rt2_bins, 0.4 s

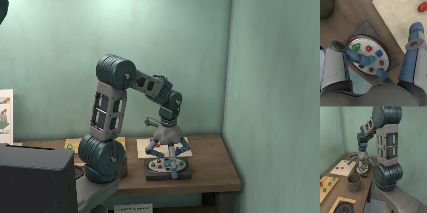R 468 -257 45, 4 1 -100, 33 -94 0, 27, tips 0 -23 127, 116 0 145, 0 23 127, -115 0 145. Base. Camera -1012 -436 951, 90 13 -42, 14 -99 1

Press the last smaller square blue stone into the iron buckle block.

0 151 125 135 128 128 179 218 128 129 127 131 128 125 128 126 127 125 128 125 128 128 128
